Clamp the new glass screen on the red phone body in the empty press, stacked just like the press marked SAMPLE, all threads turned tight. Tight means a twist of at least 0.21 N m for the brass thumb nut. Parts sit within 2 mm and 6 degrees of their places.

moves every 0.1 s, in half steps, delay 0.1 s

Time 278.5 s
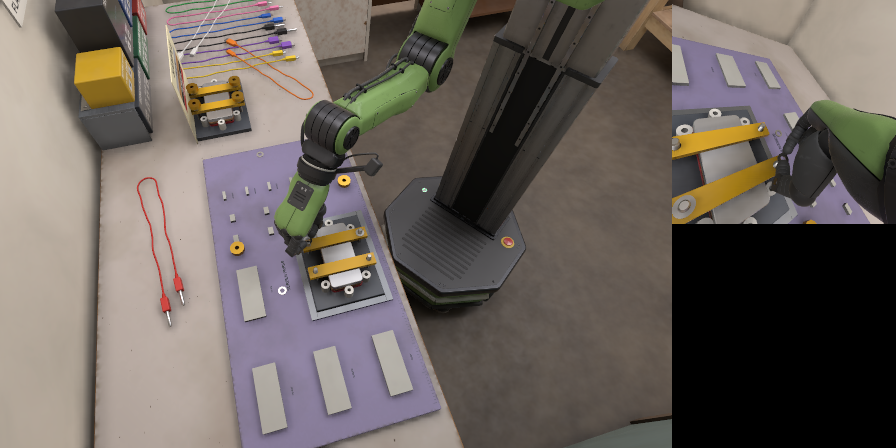C560 R489665336500600499443499418003t518533607i518558608m506544567r490542560e545630415

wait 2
R502502499
R503504501
R501506502
R500506500
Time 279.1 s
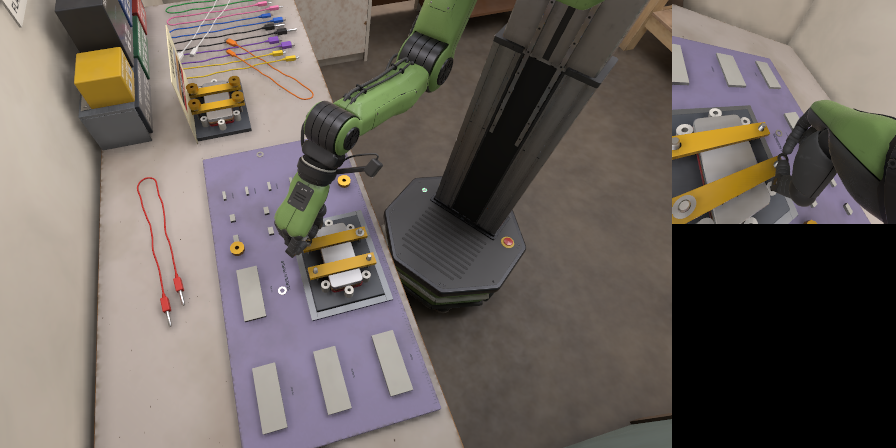C560 R489666336500600499444499417003t518533607i518558608m506544567r490542560e545630415

R500504500
hold
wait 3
R502502499
R502504499
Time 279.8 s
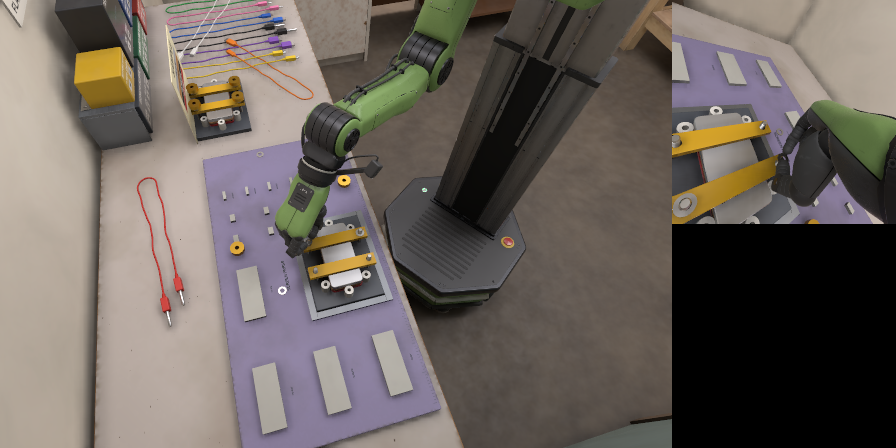C560 R489667336499600499444499417003t518533607i518558608m506544567r490542560e545630415

R500506500
R500506500
R500506500
R500506500
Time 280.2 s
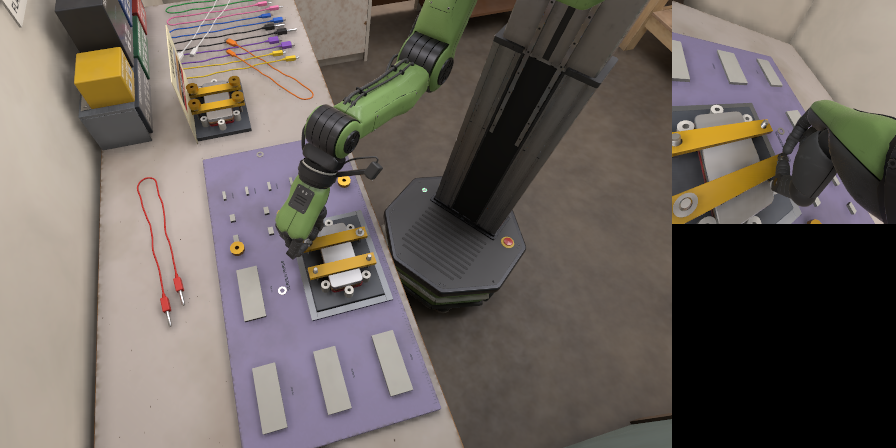C560 R489668336500600499444499417003t518533607i518558608m506544567r490542560e545630415

R500508500
R500508500
hold
R500502500
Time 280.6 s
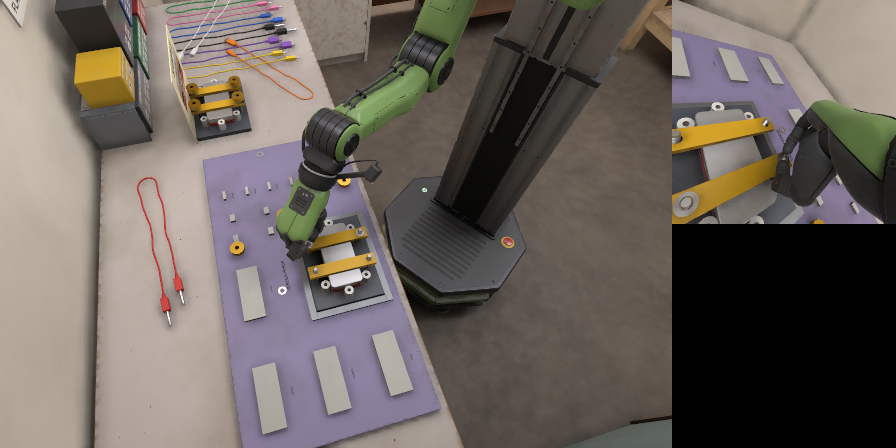C560 R489669336500600499444499417003t518533607i518558608m506544567r490542560e545630415

hold
hold
Ri501498500
Rt500501500i500499500
Rt500499500i500501500
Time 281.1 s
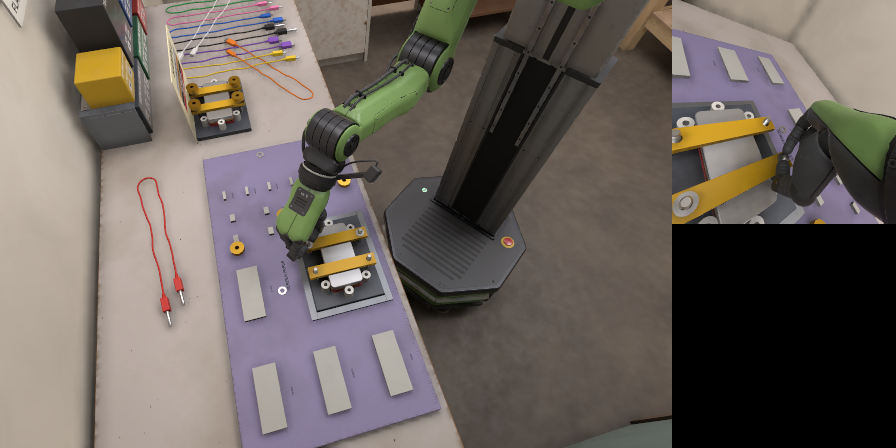C560 R489669336499600499444499417003t518533607i519558608m506544567r490542560e545630415

Rt500497500i499502499
Rt500496500i499504500
Rt500496500i499507500m500500502r500499502
Rm500498504r500499504
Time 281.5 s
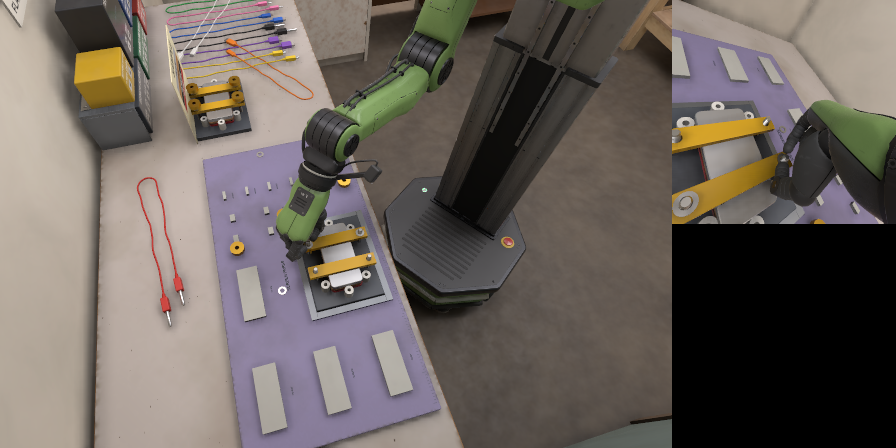C560 R489669336499600499444499417008t518530607i518561608m506544567r490542561e545630415

Rm500499505r500499504
Rm500500504r500500503
Rm500501503r500500502
hold
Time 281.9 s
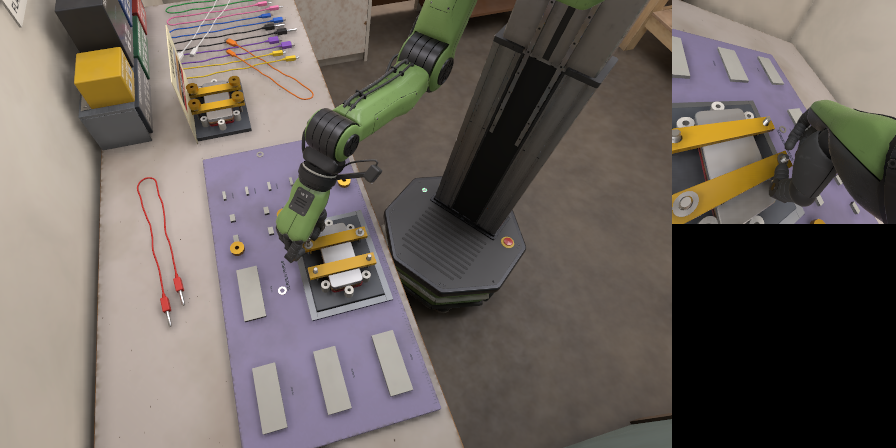C560 R489669336499600499444499417011t518528607i517566608m506544573r490541565e545630415

hold
R499494503
R497488509500502500500t500499500i500501500
R491486523500506500500
R483488538500512500500
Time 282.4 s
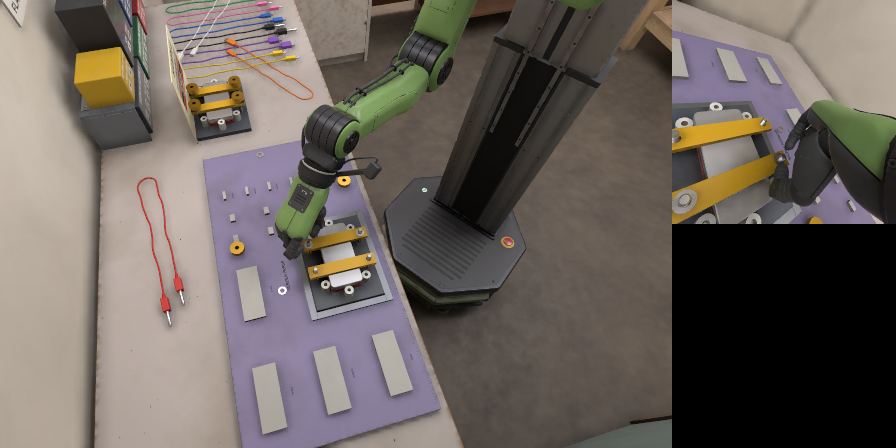C560 R489668337499600499443499418012t518528607i517567608m506544574r490541566e545630416

R473492560500518500500
R464498578500524500500
R460506590500530500500
R458508591500532500500
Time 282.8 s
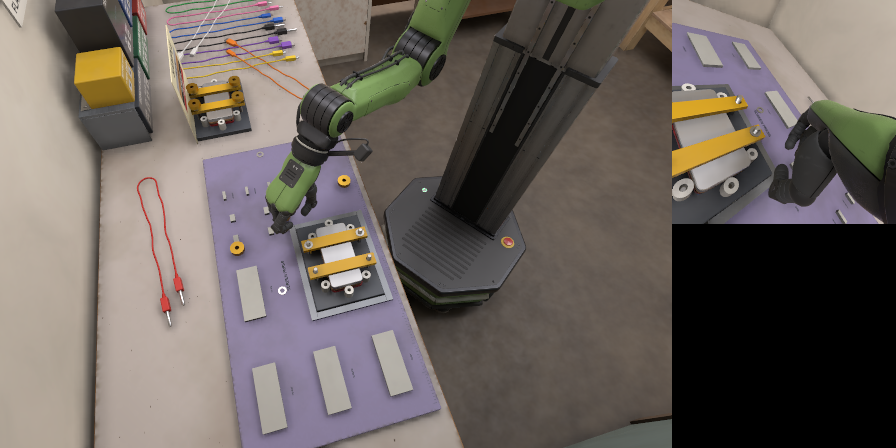C560 R483667350499600499432499427013t518527607i517567608m506544574r490541566e544633424

R458510594500532500500
R458510594500532500500
R456512595500532500500
R455512594502534499500
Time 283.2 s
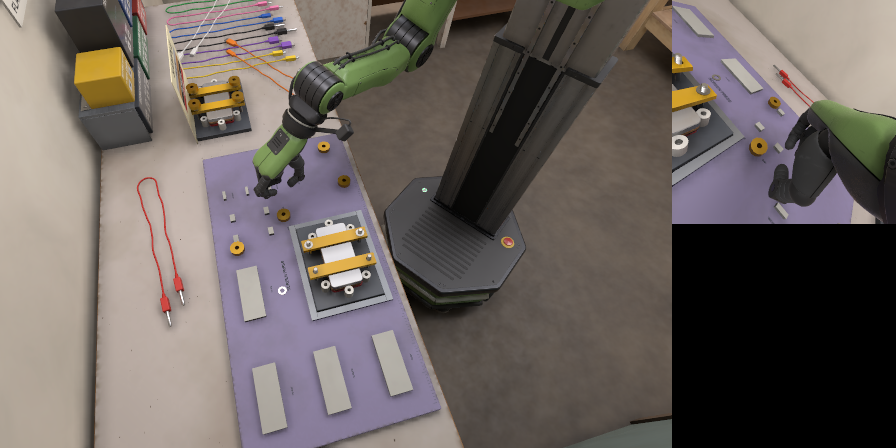C560 R475669370499600498417498445013t518527607i517567608m506544574r490541566e540636439

R457516593502534499500
R457516593501534502500
R460520590501532502500
R462520586501530502500
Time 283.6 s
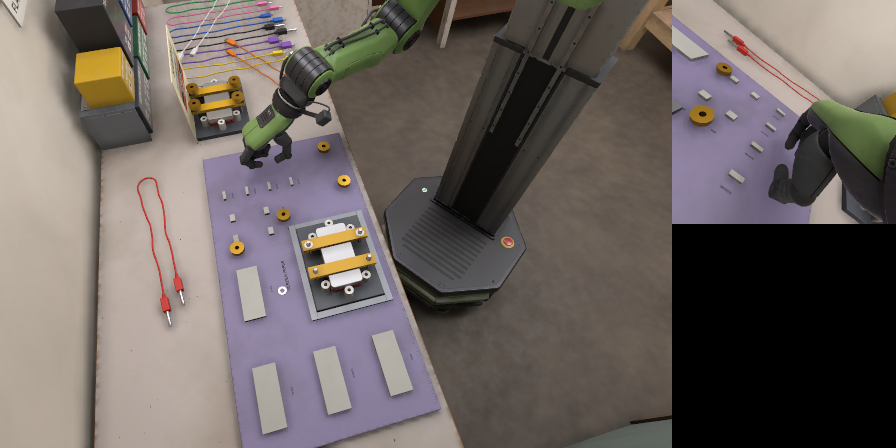C560 R466672389499600499406498467013t518527607i517567608m506544574r490541566e536636453

R468518570500526500500
R476512553500520500500
R488506528
R495502511503504501500
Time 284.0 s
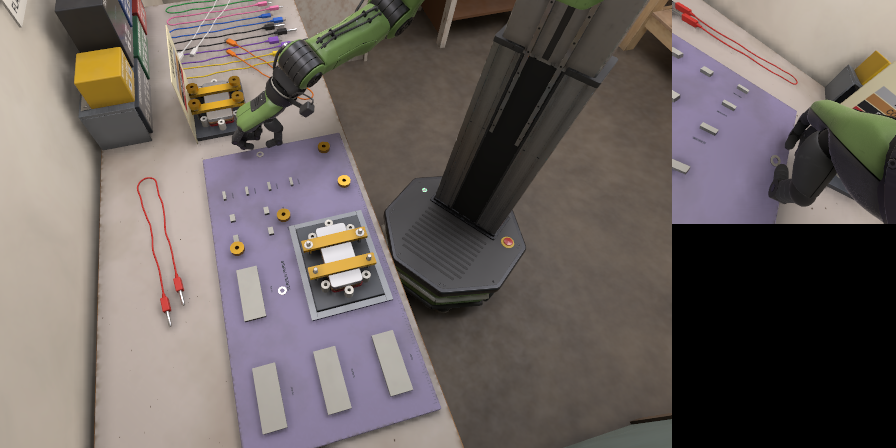C560 R460676402499600499401498483013t518527607i517567608m506544574r490541566e533634463

hold
R500498500500500500500
hold
hold
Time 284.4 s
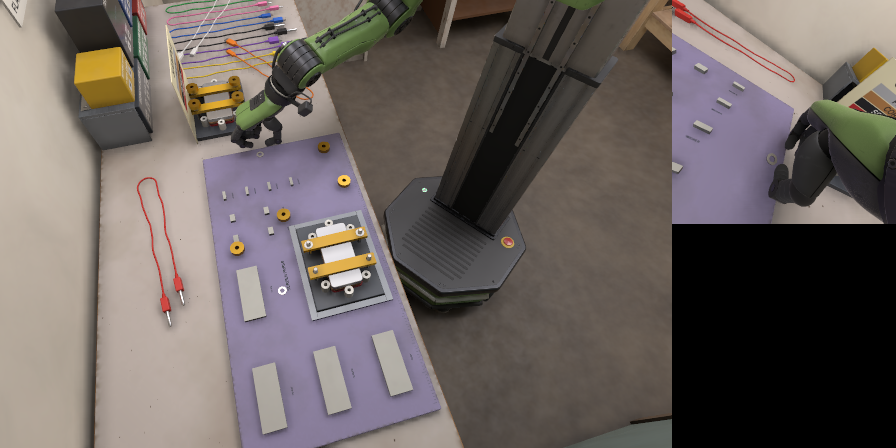C560 R460676402499600500401499483013t518527607i517567608m506544574r490541566e532633464

R498510494500496500500
R498522487500492500500
R498528487500492500500
R500524493500494500500
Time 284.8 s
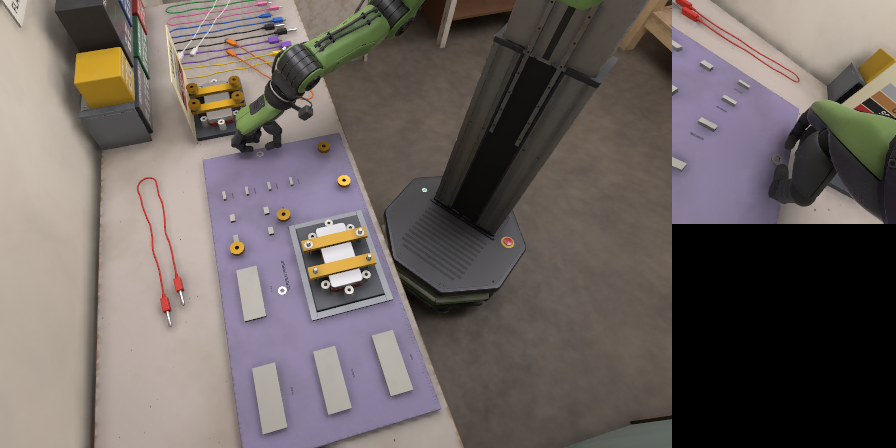C560 R460679401499600499402499480013t518527607i517567608m506544574r490541566e533634463

R499514498
hold
hold
R500502500t500505500i501496500
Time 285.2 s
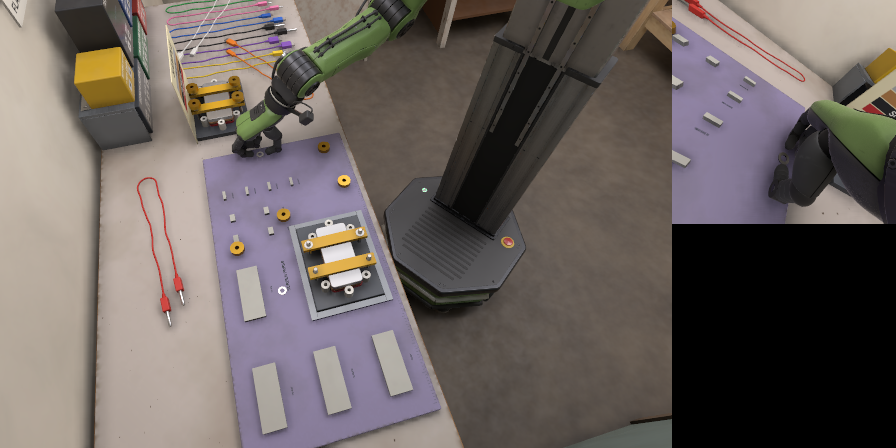C560 R460681400499600500402498478013t518527607i517567608m506544574r490541566e533634462

Ri501495500
hold
Ri500495500
Ri500495500
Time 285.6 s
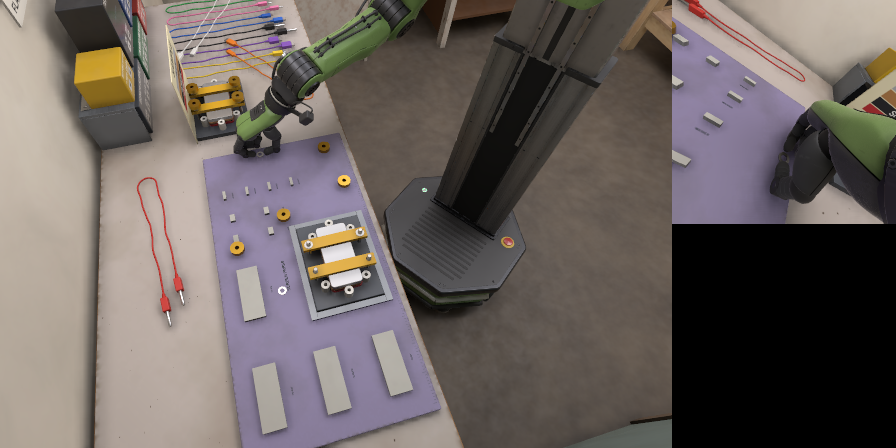C560 R460681400499600500402499478007t518531607i518562608m506544574r490541566e533634462

Rt500502500i500495500
Rt500503500i501495500
Rt500504500i501495500
Rt500500499i500499499
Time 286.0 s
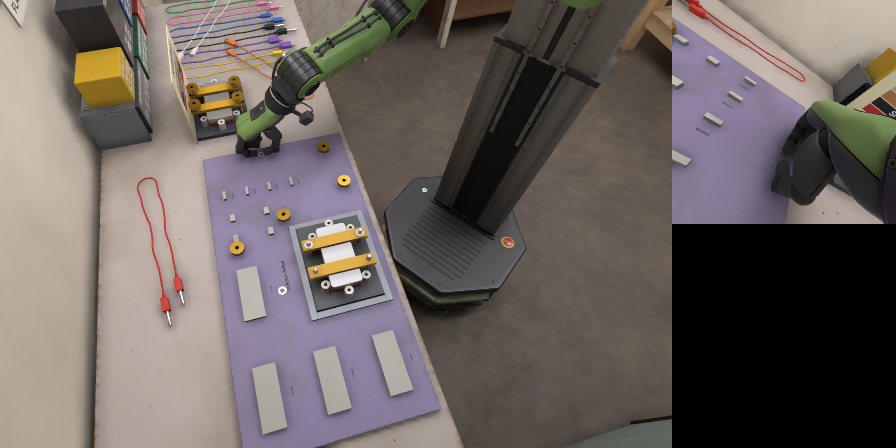C560 R460681400499600499402499478003t518532607i519558608m506544574r490541566e533634462

Rt500502498i500497498m500500498r500500498
Rm500500497r500500497
Rt500504499m500500497
Ri501496498m500500497r500500497
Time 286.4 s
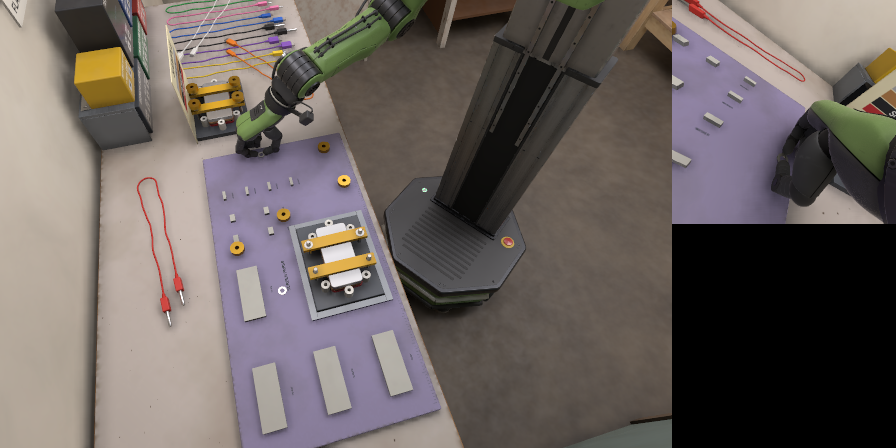C560 R460681400499600500402499478003t518533607i518558608m507544572r490541564e533634462

hold
Rm500500497r500500497
hold
R500494500
R501486497t500503498m500500498r500501499
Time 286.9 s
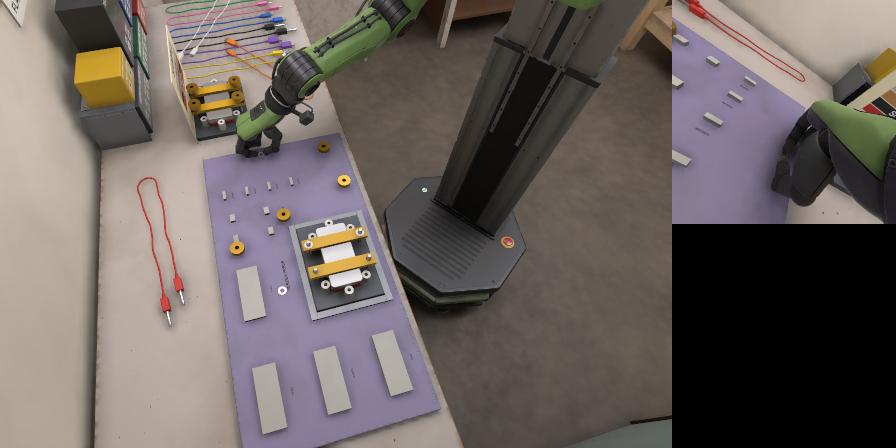C560 R460681400499600500402499478003t518533607i519558608m507544568r490541560e533634462

R506476481500496500500
R516472463500488500500
R526468436500478500500t500502499i500497499
R536470417500472500500m500500501r500500501
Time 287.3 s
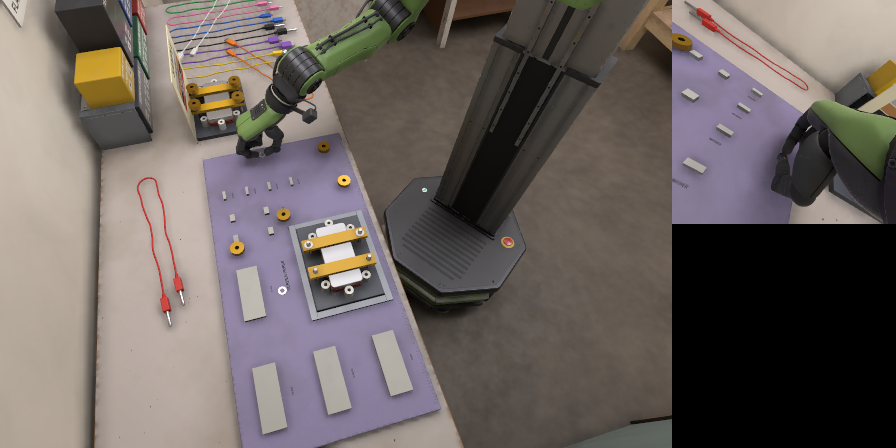C560 R462676395499600500404499473003t518533607i519558608m507544566r490542559e533635460

R541470407500468500500
R543474403500468500500t500502498
R543474400499466498500
R545478399499466498500
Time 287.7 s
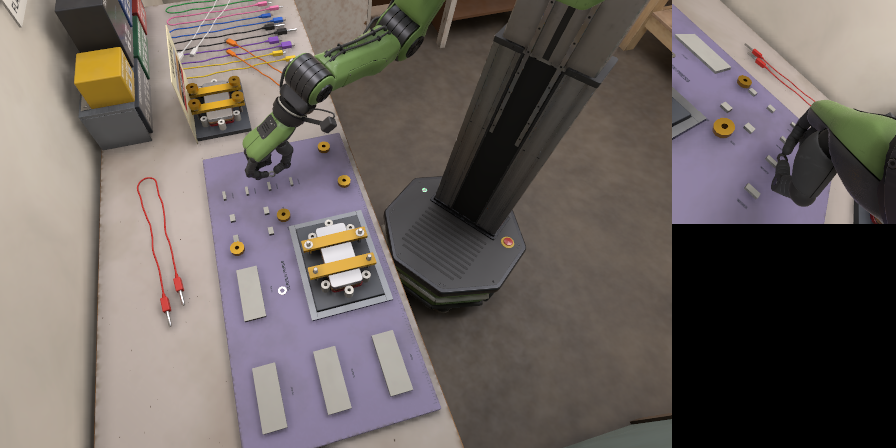C560 R470670376499600499412499452003t518533607i518558608m507544567r490542560e537636447

R545480399500466500500
R545482399500468500500
R545482399497468499500
R545484399498468501500
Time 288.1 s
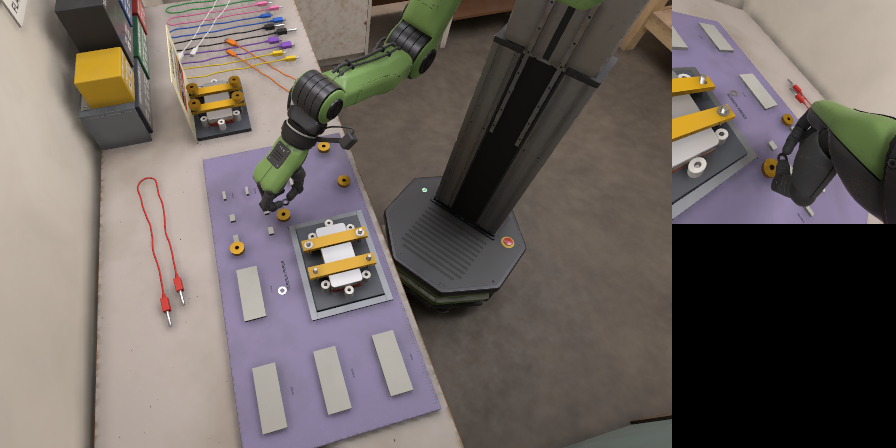C560 R479666356499600499426499433003t518533607i518558609m507544567r490542560e540635431

R545488399500468500500
R545490399500470500500
R543494403500472500500
R541498411500476500500
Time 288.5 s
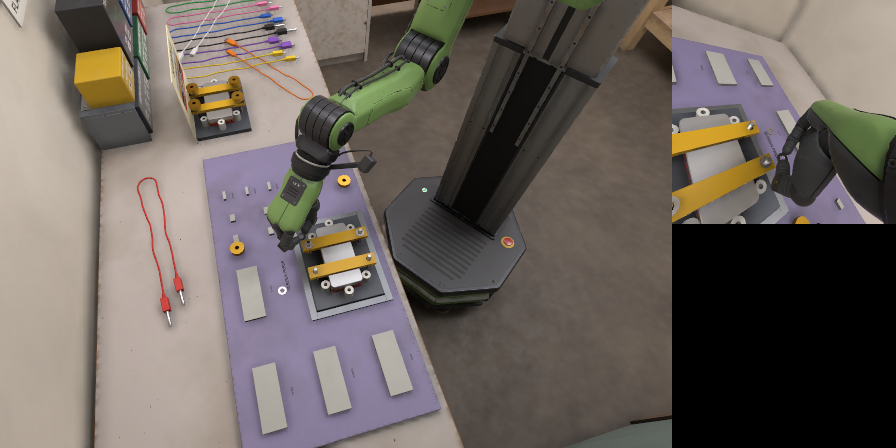C560 R487664335499600499443499418003t518533607i518558609m507544567r490542560e543629415

R531504435498482501500
R521512459498490501500i501496497m500500501
R509510482t500502499
Rt500501499i501496498
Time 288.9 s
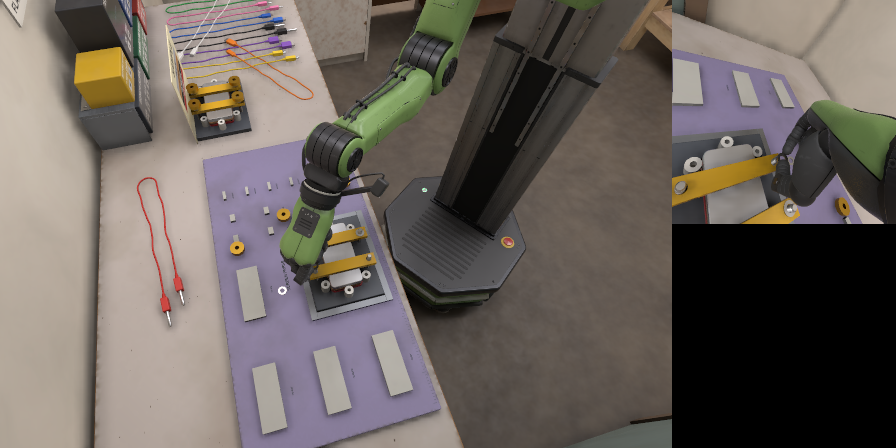C560 R493665323499600499453499412003t518533607i518558608m507544567r490542560e544623406

R502500499500500500500
hold
hold
hold
R500502500
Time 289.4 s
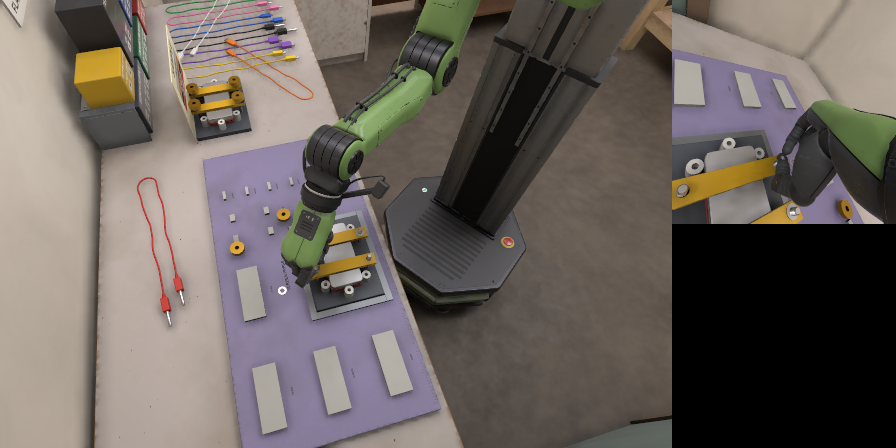C560 R493665323499600499453499412003t518533607i519558608m507544568r490542560e544623405

hold
R502504499
R502504499
hold
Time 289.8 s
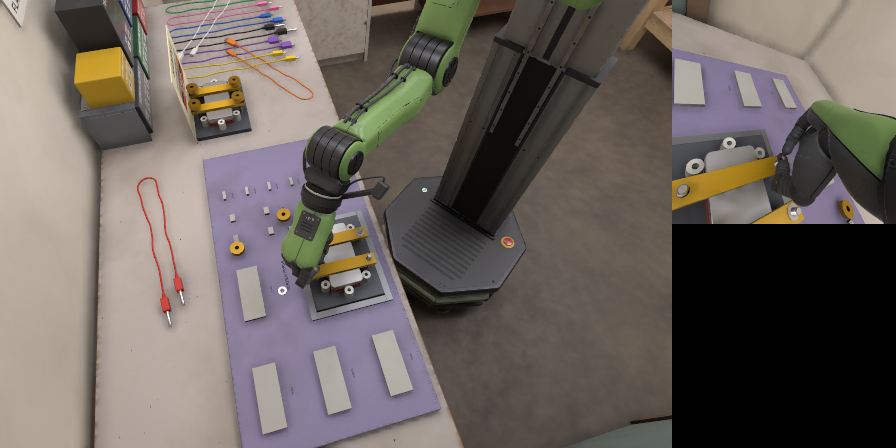C560 R493666322499600499453499412003t518533607i519558608m507544568r490542560e544623405

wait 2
R498500501
R498502501
R498504501
R500504500
R501504502
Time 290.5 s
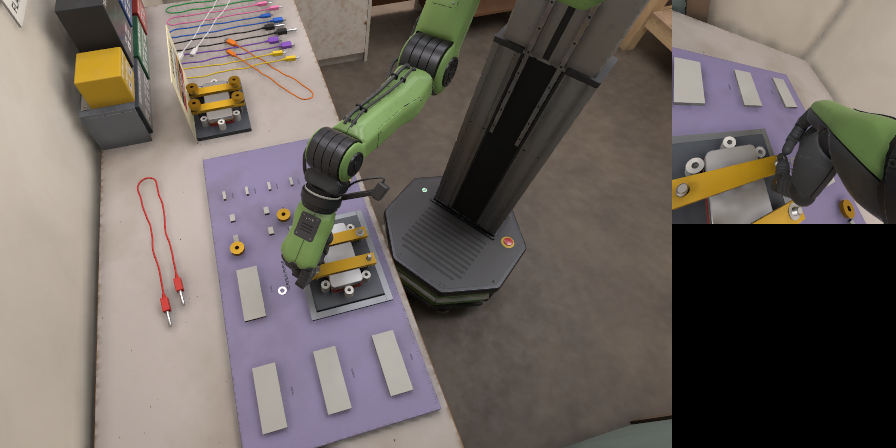C560 R493667323499600499453499412003t518533607i519558608m507544568r490542560e544623405

R501506502
R500506500
R500508500
R500508500
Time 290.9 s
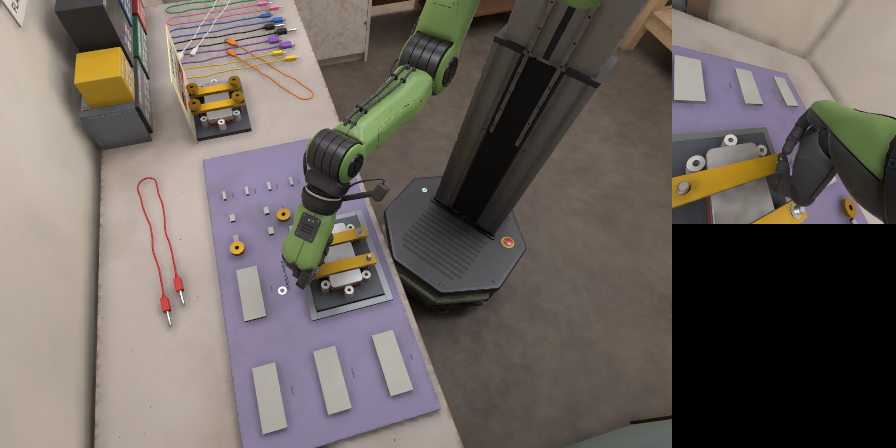C560 R493668323499600499453499412003t518533607i519558608m507544568r490542560e544623406

R500508500
hold
hold
R500500500
